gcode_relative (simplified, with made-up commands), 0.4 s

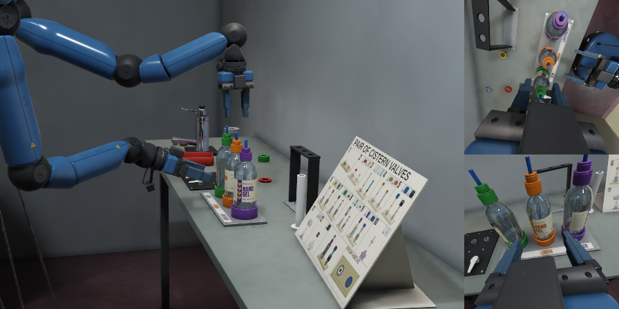R 597 16 931, 94 0 -35, 0 -100 1, 85. L 703 49 1098, 4 -3 -100, -100 -5 -4, 42. Base. Camera 237 -1655 1383, 25 94 -23, 97 -25 2

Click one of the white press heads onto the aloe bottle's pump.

T1 G91 G1 X-20.7 Y-0.2 Z3.1
T2 G91 G1 X19.2 Y78.7 Z-17.5 A-2.8 B-1.9 C16.4 S42.4
